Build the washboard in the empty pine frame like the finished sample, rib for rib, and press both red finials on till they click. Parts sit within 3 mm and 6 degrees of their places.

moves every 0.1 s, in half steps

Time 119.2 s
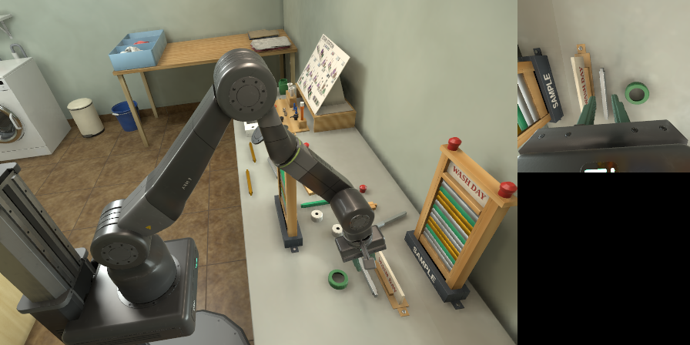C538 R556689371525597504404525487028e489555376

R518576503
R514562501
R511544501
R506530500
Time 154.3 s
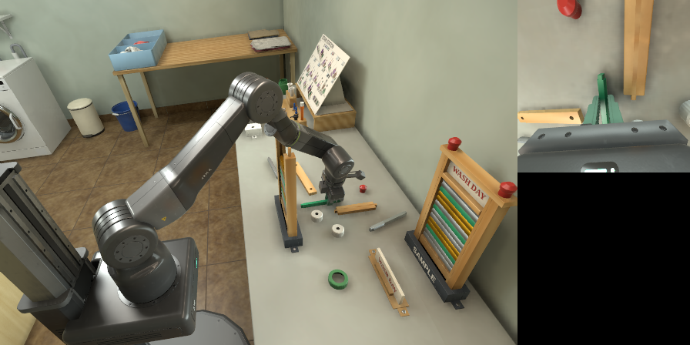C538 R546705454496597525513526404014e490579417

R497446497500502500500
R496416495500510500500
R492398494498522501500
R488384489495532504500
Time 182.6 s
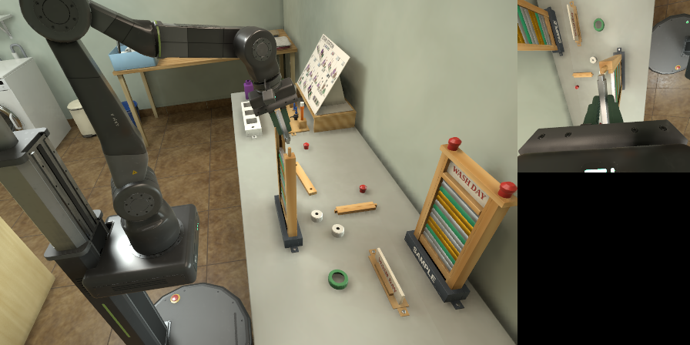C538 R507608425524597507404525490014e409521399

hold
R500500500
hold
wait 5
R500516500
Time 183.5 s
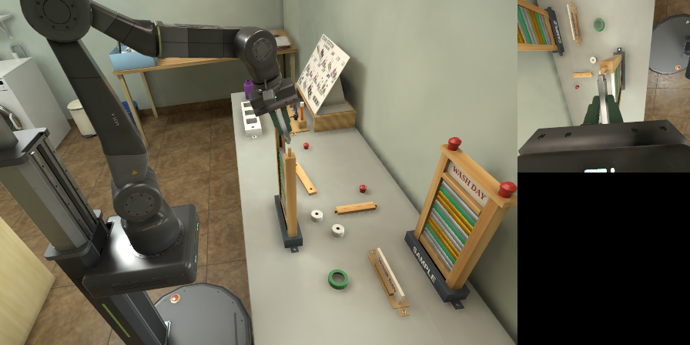C538 R507608425524597507404525490014e409521399

R501530502
R500534503
R497528503
R498522501
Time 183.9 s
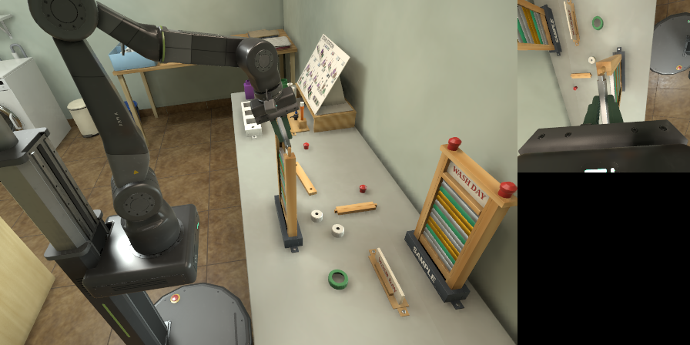C538 R508615426524597507404525490014e411521401

R499516498
R500512494498500501500
R499508493
R500504494497500500500
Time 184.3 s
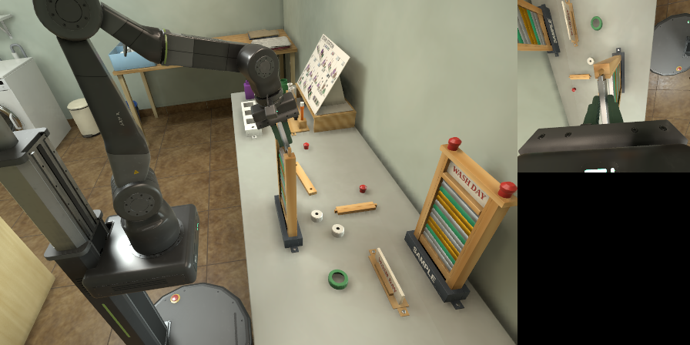C538 R508618425524597506404524489014e413521401

R500504497494500500500
R499504498494500500500
R500506500
R500504500497500500500
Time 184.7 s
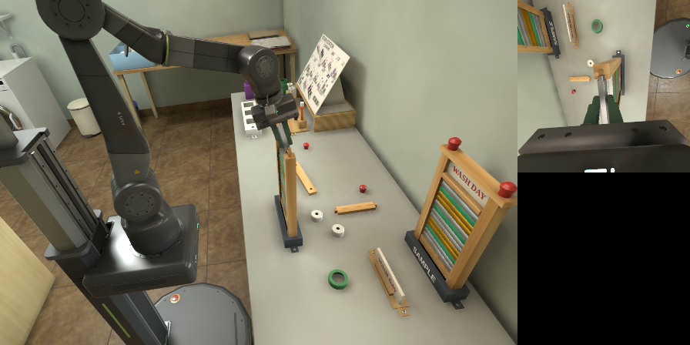C538 R508619425524597503404524489014e414521402

R499500498
hold
hold
R499522498
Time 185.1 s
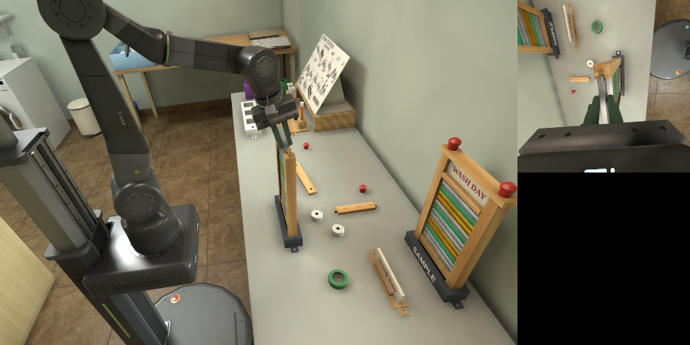C538 R508619425524597502404524488014e414521402

R499546498
R500566500
R500570500
R500558500
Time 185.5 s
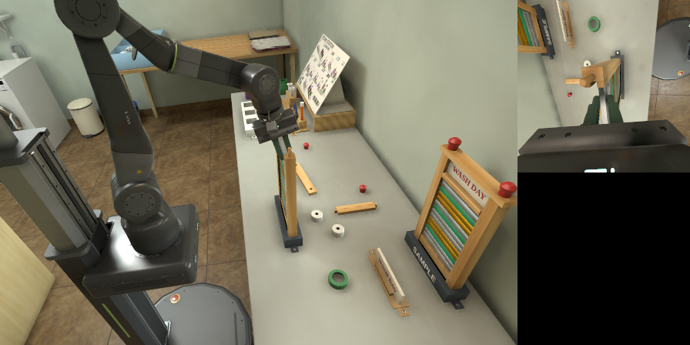C538 R508631425524597502404524488014e420522405

R498540501502500499514
R497520500
hold
hold
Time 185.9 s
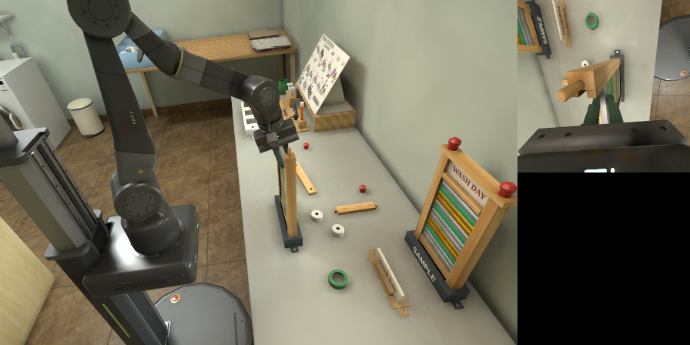C538 R508637425524597502404524489014e423522407

hold
hold
hold
hold
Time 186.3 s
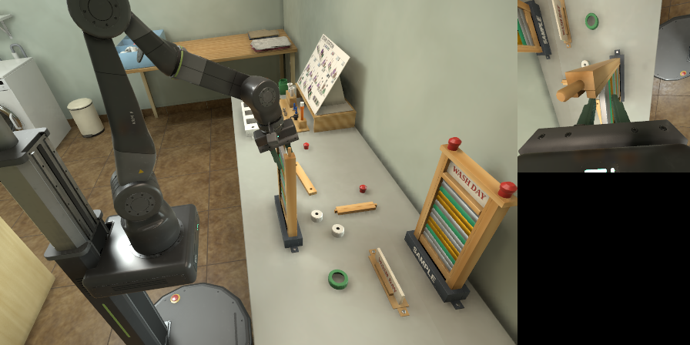C538 R508637425524597503404524489028e423522407

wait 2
R500476500
R504452502498498501500
R527438506496486501500
R556440515493472504500
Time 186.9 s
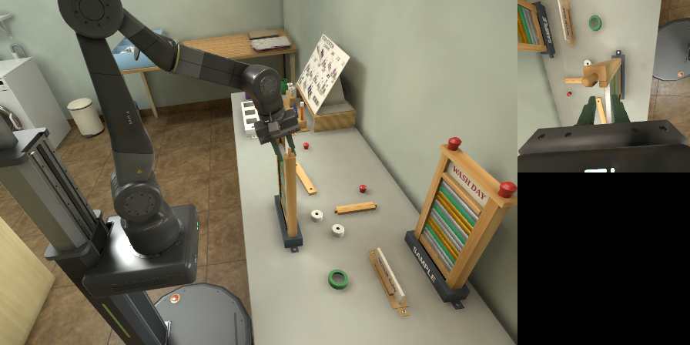C538 R510629426524597502404524484028e421522405

R586466522490460506500
R605500528490452506521
R606534529490446506500
R597554529490444506500
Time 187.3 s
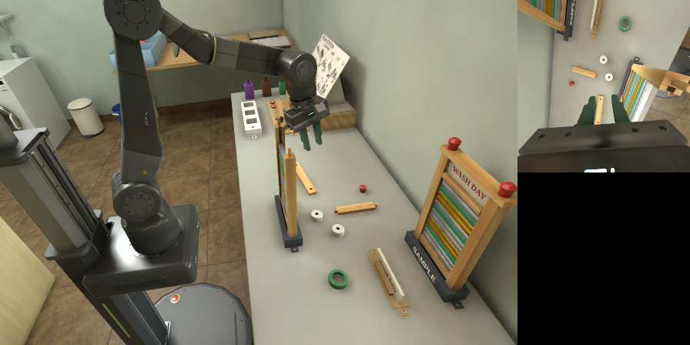C538 R530627432518598502414517452028e439527413

R586568525490442506500
R579574521491442508500
R572580519491442508500
R568582520492442507500
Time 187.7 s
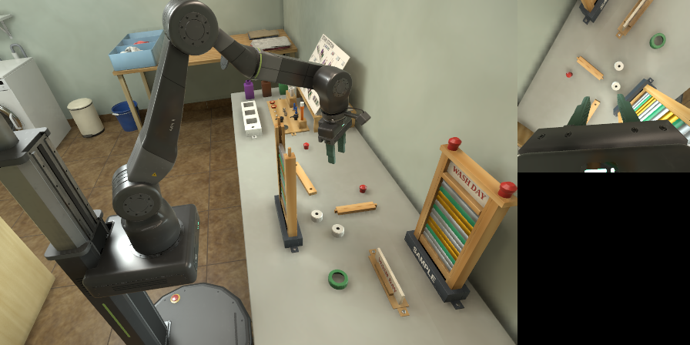C538 R548643437511599501441507419049e462539421

R568584520495442507500
R568586520495442507500
R571590520495444507500
R571590520498446507500
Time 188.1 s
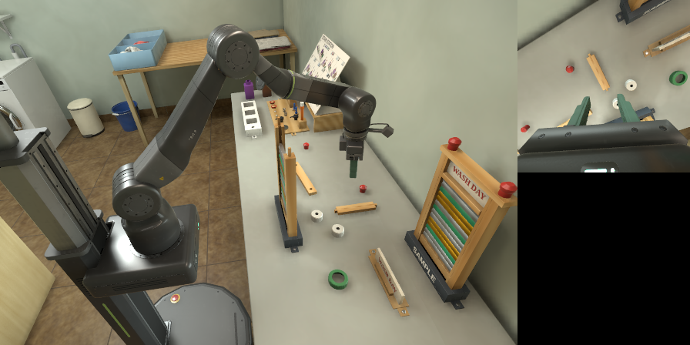C538 R563662441504600500480501402049e481557428

R564582518500454506500
R553572515500464503500
R536552511500474503500
R521536506498484501500
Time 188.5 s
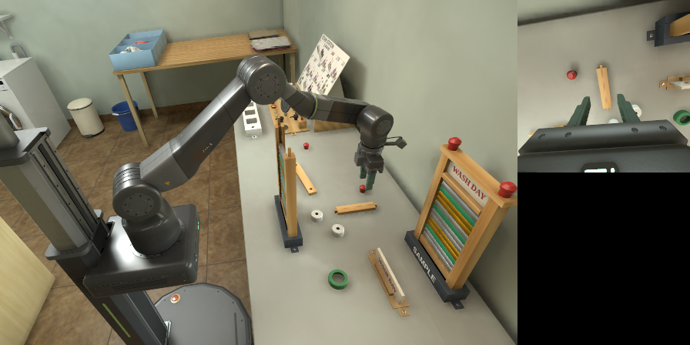C538 R575678445500600500508500400049e494575431

R510518502500492500500
R501506502502498499500
hold
hold
